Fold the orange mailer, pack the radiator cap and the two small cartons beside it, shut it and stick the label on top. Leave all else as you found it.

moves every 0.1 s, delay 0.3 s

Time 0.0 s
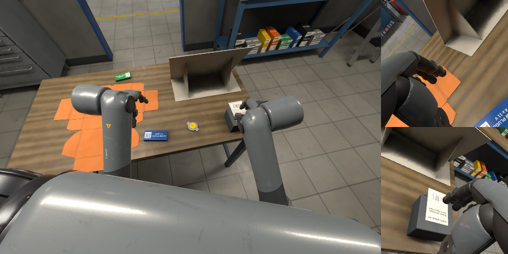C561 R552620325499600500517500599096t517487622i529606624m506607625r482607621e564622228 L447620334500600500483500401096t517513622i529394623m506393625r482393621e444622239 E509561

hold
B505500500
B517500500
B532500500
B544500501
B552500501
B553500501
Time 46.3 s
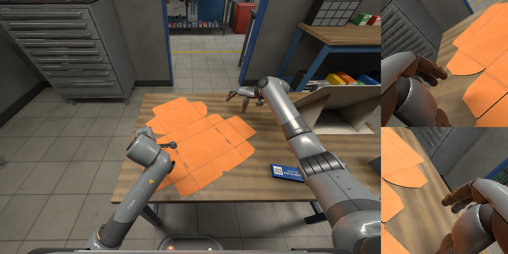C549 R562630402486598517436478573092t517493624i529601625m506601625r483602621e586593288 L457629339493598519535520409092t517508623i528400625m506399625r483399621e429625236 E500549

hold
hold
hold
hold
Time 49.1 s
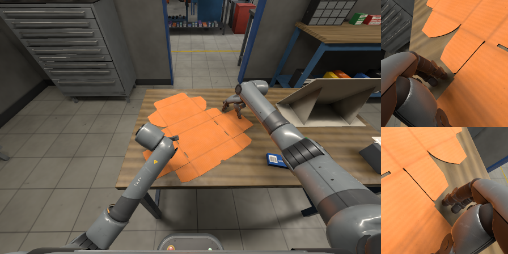C549 R559644403514599500436509576092t517493624i529601625m506601625r483601621e577589298 L458643342493599488536492407092t517508623i528400625m506399625r483399621e431625250 E500549

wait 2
R500501500 L500501500
R500502500
Ri500499499 L500502500
R500502500 L500503500
Li500499499
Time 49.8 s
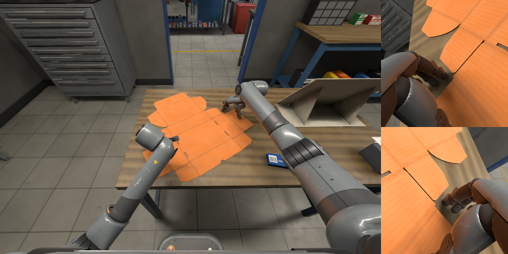C549 R559644403514599500436509576092t517493624i529601625m506601625r483601621e576589298 L458643342493599488536492407092t517508623i528400625m506399625r483399621e431625249 E500549

hold
hold
R500502498i500499501 L501502498
R501502494 L503502496
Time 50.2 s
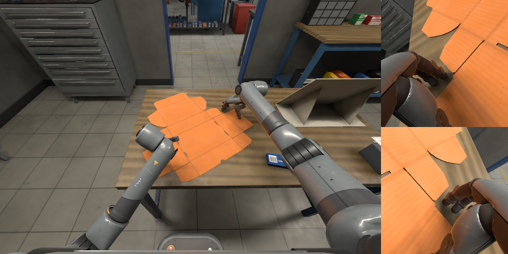C549 R559644403513599500436508576092t517493624i529601624m506601625r483602621e576589298 L458644342493599489536492407092t517508623i528400625m506399625r483399621e431625249 E500549

R501502490 L505502494498499499500
R501502489 L506501493m500502500
R501502486499501500500i500497501 L501502494498502499500i500501501
R500502479499504499500 L493502496499505500500m500503500
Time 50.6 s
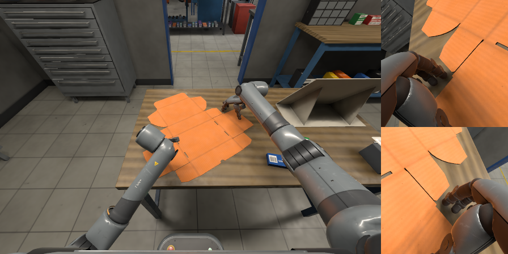C549 R559644402513599500436508576092t517493624i529602624m506601624r483602621e578590297 L458644341493599489536492407093t517508623i529398624m506397624r483399621e431625248 E500549

R500502473499506499500 L487502495499506500500i500502501
R499502470499507500500 L486502494499506500500
R500502469499507499500 L487502494499507500500
R500502469499506499500i500497501 L488502494499507500500i500503500
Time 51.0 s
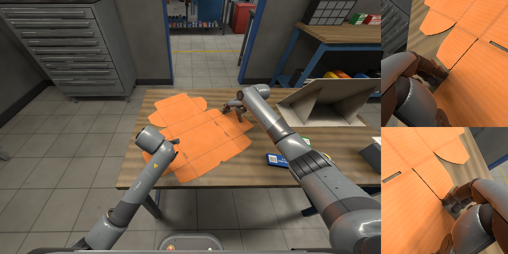C549 R559644395513599500438508578093t517493624i529602624m506601624r483601621e582595290 L458644339493599489533491406093t517508623i529398625m506399624r483399621e430625246 E500549

R499502469499506500500 L487502494499506500500
R497502467499507500500i500496501 L486502493498507500500
R497502466498507499500 L486502493498507500500i500503501m500499500
R497502465498507499500 L486502493499507500500
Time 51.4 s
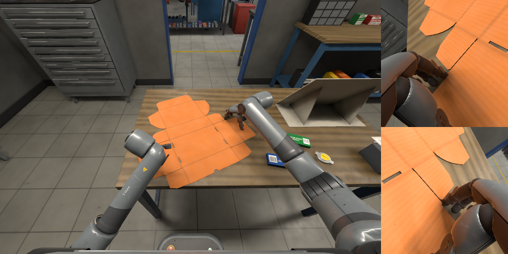C549 R559644383513599499446508584092t517493624i529602625m506601625r483601621e589603278 L453644337492599490523492403092t517508623i529398624m506400624r483399621e425624242 E500549

R496503465499508500500 L486502494499507500500
R496503465499508500500 L487502494499507500500i500504501
R496502465498507499500 L488502494499507500500
R495502465498507499500 L489502494499508500500
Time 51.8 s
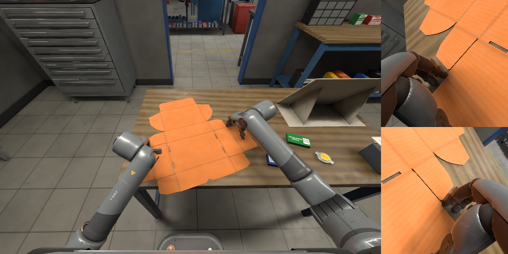C549 R558644368513599498456508589092t517493624i529601625m506601625r483601621e593608265 L447643334491599490513491401092t517508623i529398624m506399624r483399621e420623237 E500549

R495502465498507499500 L489502493499507500500
R496502466498506499500 L491502493499506500500
R497503467498506500500 L493502493498506501500
R497503467498506500500 L493502492498507501500i500504501
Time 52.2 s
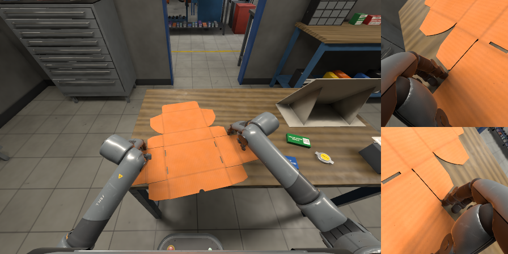C549 R556644355512599497465507593092t517493624i529601625m506601625r483601621e594612252 L443643332490599491503492400092t517508623i529399625m506399624r483399621e415621233 E500549

R497502469498505499500 L494502491499506500500
R497502472498504499500i500496501 L496502488499504500500
R498502475499503500500i500495501 L498502486499503500500
R499502476499502500500 L499502485
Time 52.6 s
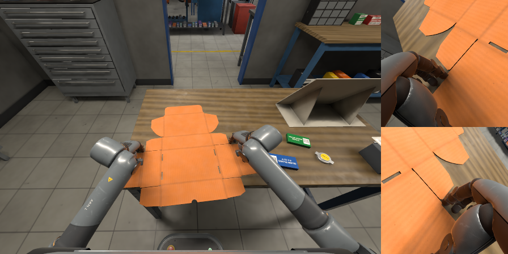C549 R554645339512599495476508597092t517493624i529602625m506601625r483601621e594614240 L439643329489599492491491401092t517508623i529399624m506399624r483399621e411619229 E500549

R500502477 L500502484499502501500
R500502479 L500502482
R500502484 L500502485i500503501
L500502492498500500500
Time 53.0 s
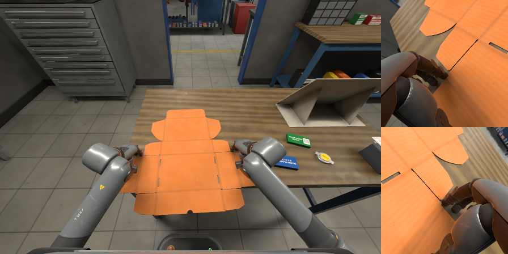C549 R553644328511599495481507598092t517493624i528600625m506601625r483601621e594614229 L438643324489599493487492401092t517508623i529399625m506399624r483399621e410617222 E500549

Ri500497501
hold
hold
R496491507499499500500i500499500 L500489511500501499500
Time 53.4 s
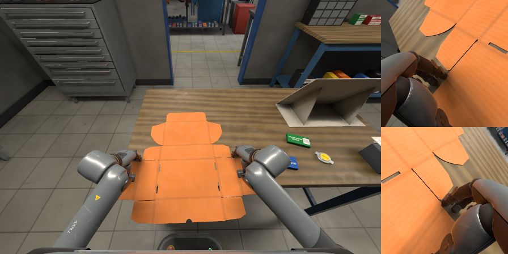C549 R553644322511599495481507598091t517493624i528600625m506601625r483601621e595613224 L438643318489599493486491401092t517508623i529399625m506399624r483399621e409615217 E500549

R490480516499497501500 L499478523502503498500
R484479524501492502500i500502500 L498478532506507497500i500499500
R480486526502487504500i500503499 L497486536510510495500i500498499
R476491526503485505500 L497491538511511493500i500498499
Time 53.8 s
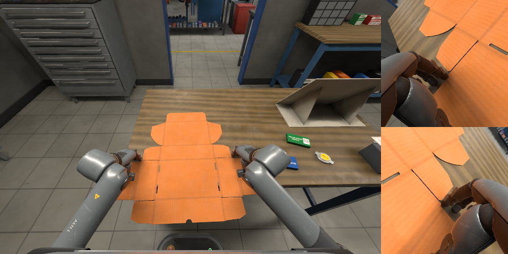C549 R553643323511599494480508598090t517493624i528598625m506601625r483601621e595614226 L438642320489599493485492401091t517508623i528401625m506399624r483399621e409616220 E500549

R474494526503485505500 L497494540512511492500
R473495527503485506500 L497495541512511493500
R473496528504485506500 L497496542512511493500i500499500
R473496528504485506500 L497496542513511492500
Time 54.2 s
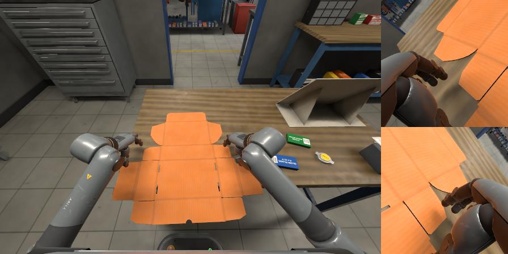C549 R544636334507600498464504593091t517493624i528600625m506601625r483601621e594614239 L437635335497600506472505404091t517508623i528401625m506399624r483399621e406616229 E500549

R475496526503486505500 L496495541513511492500
R485498516502491503500 L496495541512510493500
R495499505 L496496539511510494500
R500500500501500501500 L498497523508506496500
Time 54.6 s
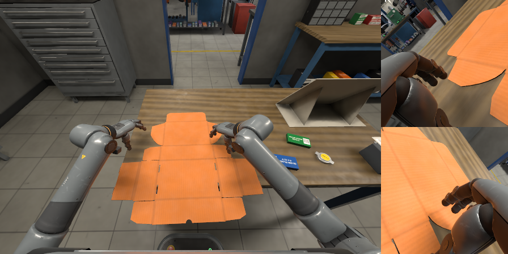C549 R532634346499600504443496582092t517493624i529601624m506601625r483601621e592614252 L437632354510597523458525413092t517508623i529399625m506399624r483399621e404615239 E500549

L499498507
hold
hold
R500500500
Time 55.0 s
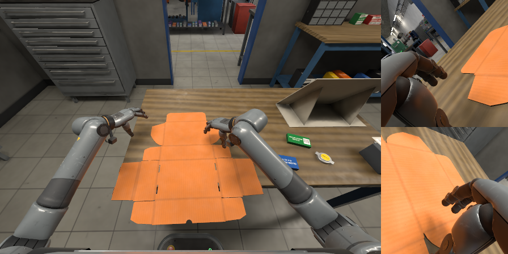C549 R528634350496600505437493577092t517493624i529601624m506601625r483601621e591613257 L436630369522591534449541424092t517508623i529399625m506399624r483399621e401612249 E500549

hold
L501501500
hold
hold
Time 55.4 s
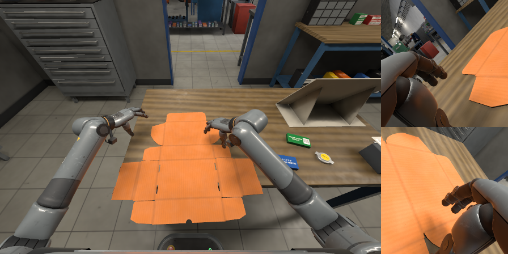C549 R528634350496600506437493577092t517493624i529601624m506601625r483601621e591613257 L436630370523591535449542424092t517508623i529399625m506399624r483399621e401612249 E500549

hold
B496500500
B484500500
B469500500
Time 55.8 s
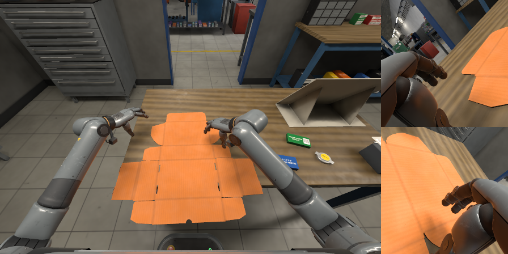C549 R528634350496600506437493577092t517493624i529601624m506601625r483601621e591613257 L437631370523591535449542424092t517508623i529399625m506399624r483399621e401613249 E500549

B457500500
B449500500
B448500500
B453500500
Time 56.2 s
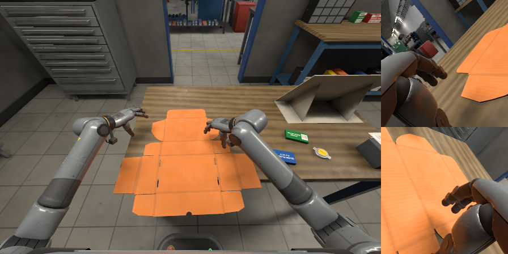C549 R528634350496600505437493578092t517493624i529601624m506601625r483601621e591613258 L437631369523591534449541424092t517508623i529399625m506399624r483399621e401612250 E500549

B464500500
B479500500
hold
hold
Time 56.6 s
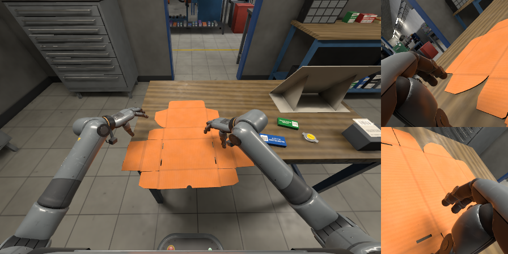C549 R528633351496600506437493577092t517493624i529601624m506601625r483601621e591613260 L437630370523591535449542425092t517508623i529399625m506399624r483399621e401613252 E500549

hold
hold
hold
hold
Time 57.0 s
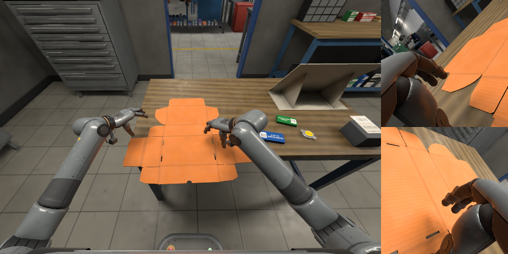C549 R528634350496600506437493578092t517493624i529601624m506601625r483601621e591613256 L437631370523591535449541424092t517508623i529399625m506399624r483399621e401612248 E500549

hold
hold
hold
hold
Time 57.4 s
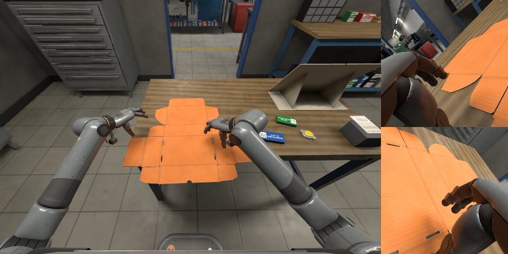C549 R528634350496600506437493577092t517493624i529601624m506601625r483601621e591613257 L437631370523591535449542424092t517508623i529399625m506399624r483399621e401613250 E500549

hold
Lt500501500i500499500m500499500r501506500
Lt500503499i500497499m500497500r503530496
Lt500504499i500496499m500495500r504552476
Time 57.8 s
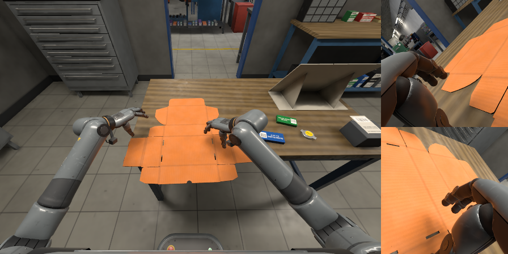C549 R528634350496600506437493577092t517493624i529601624m506601625r483601621e591613257 L437631370523591535449542424092t517508623i529399625m506399624r483399621e401613249 E500549

Lt500504499i500496499m500495500r504550453
Lr502529452
Lr500508471
hold
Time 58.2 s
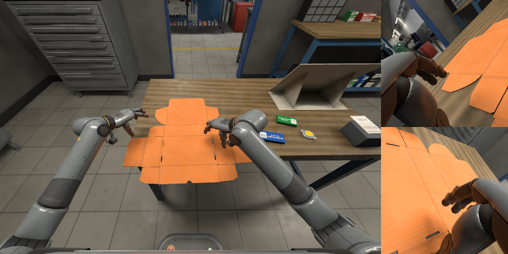C549 R528634350496600506437493578092t517493624i529601624m506601625r483601621e591613257 L437631370523591535449542424096t517511622i529395624m506395624r486443607e401613249 E500549

Lr500500497
R496500492499497500500 L499500500502503499500t500496501i500504501m500506500
R488501477498490500500 L498501500505509496500t500490501i499510501m500511500
R482503465498486499500 L497502501508513493500t500490501i499511501m500513500
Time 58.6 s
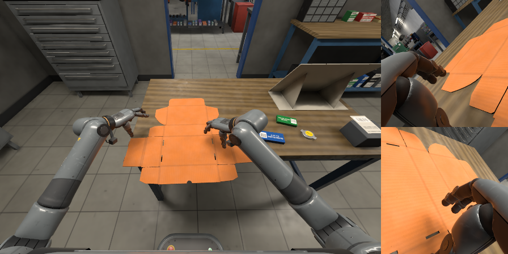C549 R528634350496600506437493578092t517493624i529601624m506601625r483601621e591613257 L437631370523591535449542424096t517513622i529394623m506393624r487460568e401613249 E500549

R480503462497484499500 L496502501509514492500t500489500i499512500m500512500
R479503463496484499500 L495501501509515492500t500487500i499512500m500512500
R479503463496484500500 L496501502509515492500t500486500i499512500m500512500
R479503464496484500500 L497502503510515492500t500486500i499512500m500512500
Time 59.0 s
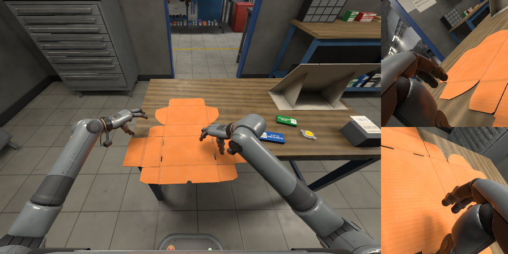C549 R522635339496600503426495567092t517493624i529601624m506601625r483601621e593613254 L436631370534586539443551436081t517503623i528405625m506405624r487460567e399611250 E500549

R479503464496484500500 L497502502510515493500t500497500i500501500m500501500
R479502465497484500500 L497502502509515493500t501485499i500507500m500506499r500500498
R479503466497484499500 L497502502509515493500t500499500i500504500m500504500r500499500
R478503466496484499500e494503505 L497502503509515493500t500497500r500500501
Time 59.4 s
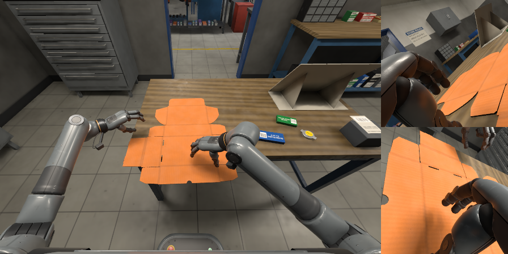C549 R513636323497600497412499547092t517493624i529601624m506601625r483601621e594612252 L435632371553575540437566459051t517487623i527420625m506420624r487460567e401611256 E500549

R477502466496484500500e491504505 L497502503508515493500t500497500i500503499m500502500r500500501
R481507473497487500500 L498501502507512494500t501481496i499509498m500508498r500500498
R491517488 Lt500499500i500501500m500501500r500500499
R498521497499498500500 Lt500505501
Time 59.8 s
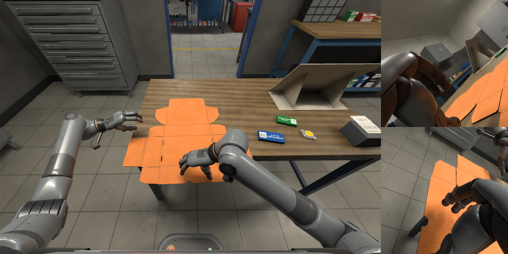C549 R503637308499600491403501524092t517493624i529601624m506601625r483601621e594613253 L434632372569562536439577483042t517482623i526424625m506423624r487460567e405609268 E500549

R501517500 Lr500500501
R500514501
R500513501
R500512501
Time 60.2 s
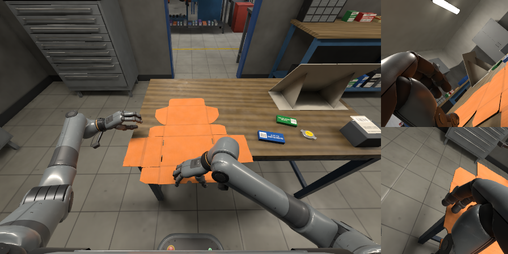C549 R499644302500599489401502515092t517493624i529601624m506601625r483601621e592614253 L434632372574558533441580492037t517479623i526426624m506425624r487460566e407605276 E500549

R501512501
R500510501
R500505500r500499500
R500501500
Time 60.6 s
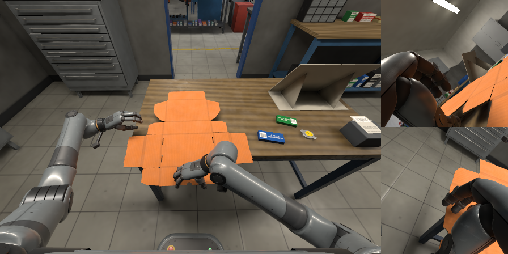C549 R499649303500599489401502515092t517493624i529601624m506601625r483601621e592614251 L434632372574558533441580492039t517481624i526426625m506425624r487460566e407605276 E500549

hold
hold
hold
hold
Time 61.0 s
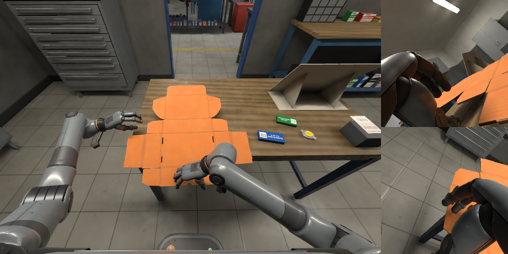C549 R499651303500599489401502515092t517493624i529601624m506601625r483602621e592614251 L434632372574558533441580492039t517481624i526426625m506425624r487460566e407605276 E500549

hold
L500499500
hold
Rr500498500
hold
L502501500
L513507500
Rr500499501 L526513500500501499500
L528510500
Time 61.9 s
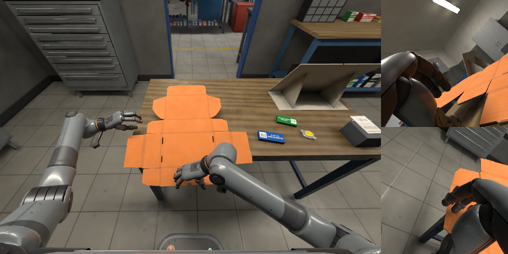C549 R499651303500599489401502515092t517493624i529601624m506601625r483601621e592614251 L434632372574558533441580492039t517481624i526426625m506425624r487460566e407605276 E500549

L523503500
L520500500
Rr500499500 L519500500
L520500500
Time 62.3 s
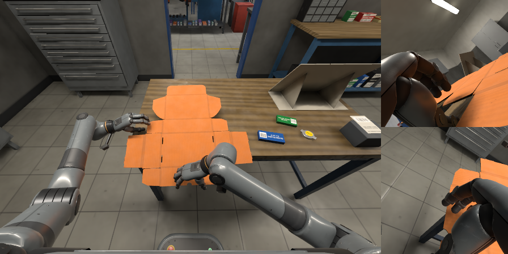C549 R499651303500599489401502515092t517493624i529601624m506601625r483601621e592614251 L444636372575557533442581492039t517481624i526425625m506425624r487460566e411608275 E500549

L519500501
R500496500 L512500501
R500491500 L504500500
R500484504
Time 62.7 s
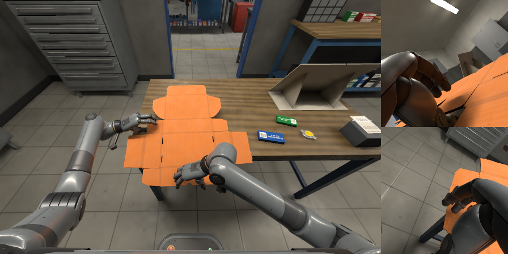C549 R499651303500599489401502515092t517493624i529601624m506601625r483601621e592614251 L452636372575558533442581492039t517481624i526425625m506425624r487460566e414611273 E500549

R500478509r500501500
R501476520503499500500 Lt499500500
R503478530505498501500
R505484539508497501500e496495521
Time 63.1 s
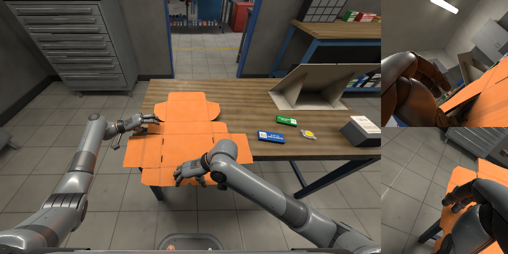C549 R500647304500599489401502515092t517493624i529601624m506601625r483600621e592614252 L454636372575557533442581492040t517481624i526425625m506425624r487460566e415611273 E500549

R507491545510496501500
R508495547511496500500
R508496548511496500500
R508496548512496501500
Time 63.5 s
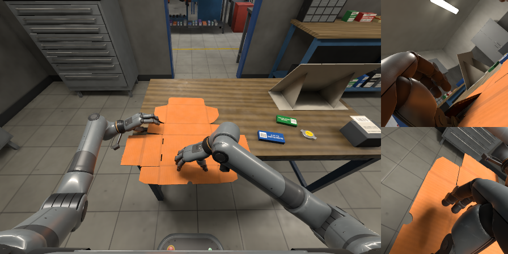C549 R501638319499600499401500511092t517493624i529601624m506601625r483601621e591612261 L454636372575557533442581492040t516482624i526425625m506425624r487460566e415611273 E500549

R508497547512496501500 Lt501500500
R506504538510496501500
R504512527507497501500
R503518516504499500500
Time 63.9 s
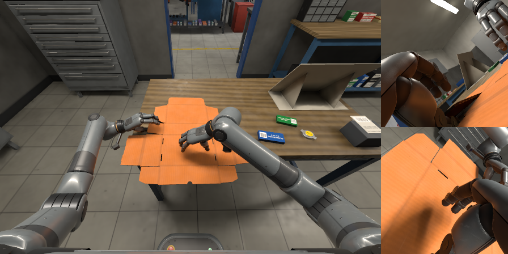C549 R505636341499599516400498505092t517493624i529601624m506601625r483601621e590608271 L454636372575557533442581492040t516482624i526425625m506425624r487460566e415611273 E500549

R502521507502500500500 Lt500499499
R500519502
R500516500
R500510499 Lt500498500
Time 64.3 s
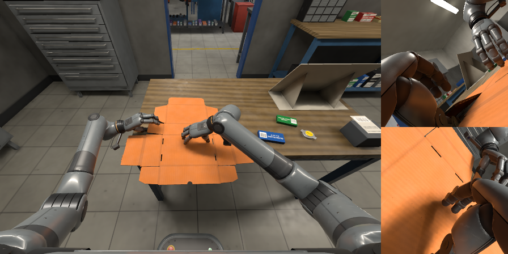C549 R507642352497597524400497501092t517493624i529601624m506601625r483601621e588606275 L454636372575557533442581492041t517482624i526425625m506425624r487460566e415611273 E500549

R501510499
Ri500499501 Lt500497500
Lt500497500
Rt501501500
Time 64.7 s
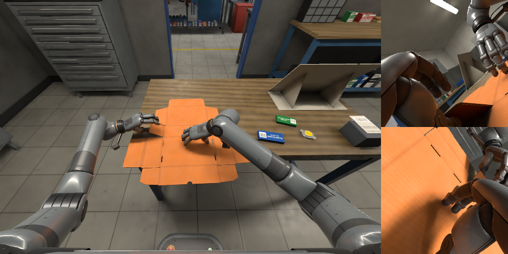C549 R506645353496597525400496501093t516492623i529601624m506601625r483601621e587607274 L454635373575557533442581492041t517483623i526425625m506425624r487460566e415611274 E500549

Rt502501500
L500501502
Rt502502501 L500502503
hold
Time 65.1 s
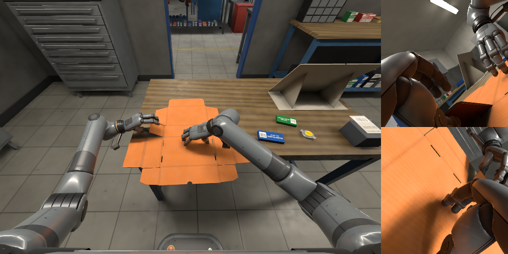C549 R506645353496597525400496501092t516492623i528600625m506601625r483601621e587607274 L454635373575557533442581492040t517482623i526425625m506425624r487460566e415611274 E500549

hold
Rt503502501i500501499
hold
R501511500t503502501 L501497501496500501500t500498500
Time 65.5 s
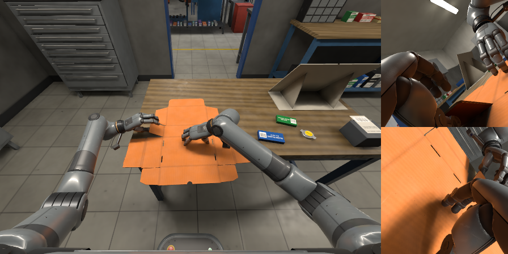C549 R506645353496597525400496501092t516492623i528600625m506601625r483601621e587607274 L454636373575557533442581492040t517481623i526425625m506425624r487460566e415611274 E500549

R501513500 L505491501489501501500t500498501
R501514499 L510487502486503502500
L516485503491504505500
Rt503503501 L521486503496505506500t501498500
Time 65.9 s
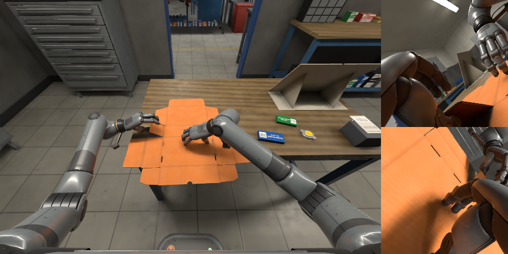C549 R506645353496597525400496501093t516492623i529601624m506601625r483601621e587607274 L454635373575559532441580490040t517481623i526425625m506425624r487460566e414611274 E500549

L525489503498506506500
L528494503498505507500t501498499e501495509
Ri500500501 L530500504498503507500t501498499e502496507
L528506503499501506500
